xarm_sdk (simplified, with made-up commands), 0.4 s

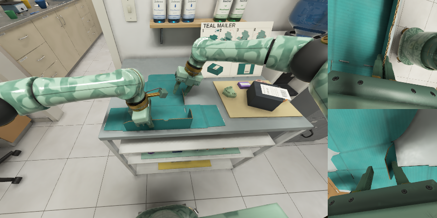R 615 -151 63, 2 29 -96, -10 -95 -29, 46. L 457 5 52, -3 -22 -97, -100 9 1, 3. Base. Head -8 50. Camera 192 -10 455, 64 -9 -76, -14 -99 0
right.set_servo_cartesian([615.3, -151.4, 62.9, -163.1, 0.3, -5.8])
right.set_gripper_position(356)
left.set_servo_cartesian([457.3, 4.7, 51.7, 179.6, -12.9, -95.2])
left.set_gripper_position(21)
base.move(0.0, 0.0, 0.0)
head.move(-8.0, 49.9)

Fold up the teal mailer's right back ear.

right.set_servo_cartesian([619.2, -114.8, 30.5, -172.8, 0.3, -5.8])
right.set_gripper_position(355)
left.set_servo_cartesian([456.8, 4.7, 47.7, 179.1, -12.6, -95.4])
left.set_gripper_position(2)
head.move(-7.9, 49.9)
